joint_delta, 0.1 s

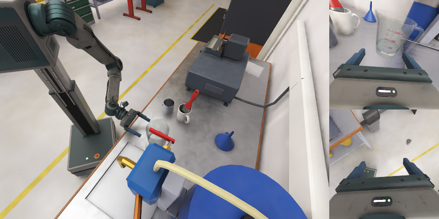R joints 17 113 133 -77 61 26, 437 -382 1399, 49 11 -87, 29 -96 4, 110. L joints -25 23 115 -51 -60 -89, 417 497 987, 62 73 -29, 78 -60 16, 110. Torso joints 927. Camera 853 444 1719, -57 22 -79, 29 96 6

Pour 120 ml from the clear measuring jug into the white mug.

R500499500500501500500 L519506480540520397500
